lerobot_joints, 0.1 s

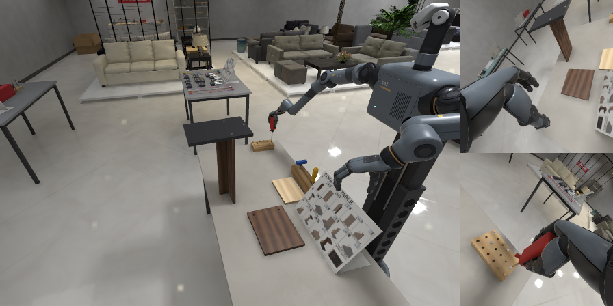R joints 17 74 -82 49 42 -13 110, 357 -788 943, 1 0 -100, 36 -93 1, 35, tips 17 20 123, 26 71 125, 6 71 125, -14 63 121. L joints 59 115 -65 129 111 -38 -10, 490 337 1291, -1 0 -100, -82 57 1, 72, tips 16 -2 124, 28 -91 125, 6 -91 125, -17 -91 121. Torso joints 922. Base. Camera 969 829 1799, -13 -82 -56, -99 17 -1
{"right_j1.pos": 17.3, "right_j2.pos": 74.4, "right_j3.pos": -81.6, "right_j4.pos": 48.5, "right_j5.pos": 41.8, "right_j6.pos": -13.2, "right_j7.pos": 110.4, "right_grip.pos": 37, "right_thumb_x.pos": 16.9, "right_thumb_y.pos": 19.5, "right_thumb_z.pos": 123.4, "right_index_x.pos": 25.7, "right_index_y.pos": 70.7, "right_index_z.pos": 124.9, "right_middle_x.pos": 5.6, "right_middle_y.pos": 71.5, "right_middle_z.pos": 124.8, "right_ring_x.pos": -14.0, "right_ring_y.pos": 63.4, "right_ring_z.pos": 121.3, "left_j1.pos": 59.2, "left_j2.pos": 114.9, "left_j3.pos": -65.1, "left_j4.pos": 128.7, "left_j5.pos": 111.1, "left_j6.pos": -38.0, "left_j7.pos": -9.8, "left_grip.pos": 75, "left_thumb_x.pos": 16.4, "left_thumb_y.pos": -2.4, "left_thumb_z.pos": 124.0, "left_index_x.pos": 27.6, "left_index_y.pos": -90.8, "left_index_z.pos": 124.7, "left_middle_x.pos": 5.6, "left_middle_y.pos": -91.0, "left_middle_z.pos": 124.7, "left_ring_x.pos": -16.6, "left_ring_y.pos": -91.1, "left_ring_z.pos": 120.6, "t1.pos": 922.0, "forward.pos": 0.0, "left.pos": 0.0, "turn_left.pos": 0.0}

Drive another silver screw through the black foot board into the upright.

{"right_j1.pos": 16.8, "right_j2.pos": 77.3, "right_j3.pos": -80.7, "right_j4.pos": 52.4, "right_j5.pos": 40.8, "right_j6.pos": -14.2, "right_j7.pos": 111.2, "right_grip.pos": 21, "right_thumb_x.pos": 23.9, "right_thumb_y.pos": 66.5, "right_thumb_z.pos": 103.4, "right_index_x.pos": 22.6, "right_index_y.pos": 40.3, "right_index_z.pos": 112.6, "right_middle_x.pos": 5.6, "right_middle_y.pos": 49.4, "right_middle_z.pos": 114.8, "right_ring_x.pos": -14.1, "right_ring_y.pos": 63.1, "right_ring_z.pos": 121.2, "left_j1.pos": 59.2, "left_j2.pos": 115.0, "left_j3.pos": -65.1, "left_j4.pos": 128.7, "left_j5.pos": 111.3, "left_j6.pos": -38.0, "left_j7.pos": -10.0, "left_grip.pos": 75, "left_thumb_x.pos": 16.5, "left_thumb_y.pos": -2.1, "left_thumb_z.pos": 123.9, "left_index_x.pos": 27.5, "left_index_y.pos": -90.7, "left_index_z.pos": 124.5, "left_middle_x.pos": 5.6, "left_middle_y.pos": -90.8, "left_middle_z.pos": 124.8, "left_ring_x.pos": -16.5, "left_ring_y.pos": -91.3, "left_ring_z.pos": 120.6, "t1.pos": 922.1, "forward.pos": -0.1, "left.pos": 0.0, "turn_left.pos": 0.0}
